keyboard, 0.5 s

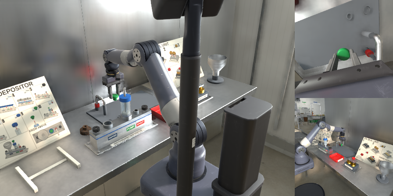R -195 662 1361, 0 100 0, -74 0 -67, 38. Base. Camera 1647, -1 45 89, 100 2 0

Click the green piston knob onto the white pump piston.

> d25 r77 s78 x9
